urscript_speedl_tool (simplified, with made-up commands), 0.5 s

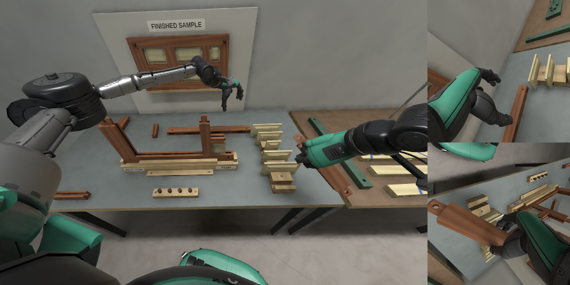R 300 346 278, 32 64 69, -80 57 -16, 35, tips 14 26 126, 24 75 125, 4 77 125, -10 40 66, -22 39 60. L 70 331 554, 13 98 13, -72 18 -67, 79, tips 15 0 125, 24 -93 125, 6 -93 125, -10 -40 66, -21 -39 60. Base. Head 18 41. Camera 1326, -2 72 69, 100 3 0

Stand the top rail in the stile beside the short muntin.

right: speedl(in_tool([-0.180, 0.053, -0.012, 0.22, -0.56, 0.40]), a=5)
right: rq_move(202)
right: set_thumb([0.000, 0.000, 0.000])
right: set_index([0.000, 0.000, 0.000])
right: set_middle([0.000, 0.000, 0.000])
right: set_ring([0.000, 0.000, 0.000])
right: set_little([0.000, 0.000, 0.000])
left: speedl(in_tool([0.000, 0.000, 0.000, 0.00, 0.00, 0.00]), a=5)
left: rq_move(46)
left: set_thumb([0.000, 0.000, 0.000])
left: set_index([0.000, 0.000, 0.000])
left: set_middle([0.000, 0.000, 0.000])
left: set_ring([0.000, 0.000, 0.000])
left: set_little([0.000, 0.000, 0.000])
set_base([0.000, 0.000, 0.000])
set_head([0.00, 0.00])
